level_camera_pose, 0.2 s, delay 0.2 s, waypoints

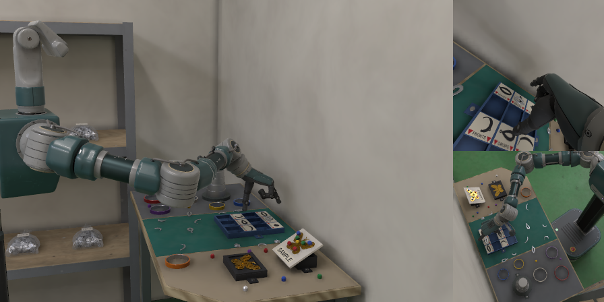R 122 501 1484, 12 99 4, 95 -13 29, 71, tips 15 -12 123, 15 106 124, 6 44 74, -10 40 66, -21 39 59. Base. Camera 573, 0 22 98, 100 -1 0
R531625621512599504595487529071t500500500i500500500m500500500r500500500l500500500 B500500500

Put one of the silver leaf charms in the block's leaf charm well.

R531625621513599504595486529048t500517499i500482498m500500501r500500501l501500500
